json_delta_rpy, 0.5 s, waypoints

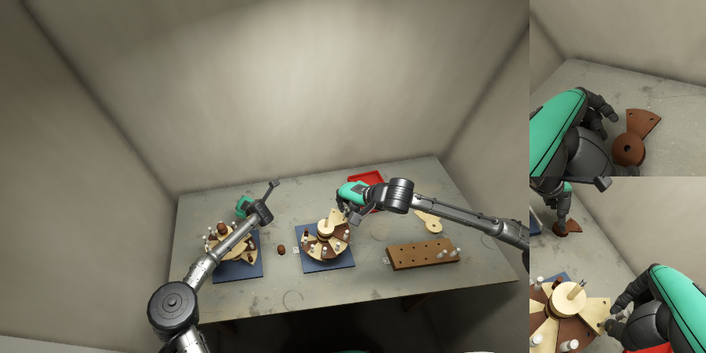R 524 -59 1048, -1 3 -100, 90 43 0, 0, tips 15 36 124, 16 57 125, 7 45 63, -10 43 56, -22 42 51. L 666 216 907, 24 -20 -95, -64 -76 0, 42, tips 15 -8 124, 15 -85 125, 6 -44 74, -10 -41 66, -21 -40 59. Base. Camera 158 139 1741, 62 2 -79, -11 -99 -12

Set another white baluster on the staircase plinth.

{"right": {"position": {"x": -4.3, "y": -0.5, "z": -15.7}, "rotation": {"roll": 0.5, "pitch": -0.5, "yaw": 0.0}, "thumb": {"thumb_x": 1.5, "thumb_y": 13.6, "thumb_z": -4.7}, "index": {"index_x": 2.0, "index_y": -12.7, "index_z": -4.9}, "middle": {"middle_x": 0.0, "middle_y": 0.0, "middle_z": -0.2}, "ring": {"ring_x": -0.3, "ring_y": -0.5, "ring_z": 0.0}, "little": {"little_x": 0.4, "little_y": 0.0, "little_z": 0.0}}, "left": {"position": {"x": 0.0, "y": -0.1, "z": 0.0}, "thumb": {"thumb_x": 0.0, "thumb_y": -0.1, "thumb_z": 0.0}, "index": {"index_x": 0.0, "index_y": -0.2, "index_z": 0.0}, "middle": {"middle_x": 0.0, "middle_y": 0.0, "middle_z": 0.1}, "ring": {"ring_x": 0.0, "ring_y": 0.0, "ring_z": -0.3}, "little": {"little_x": 0.2, "little_y": 0.0, "little_z": -0.1}}}
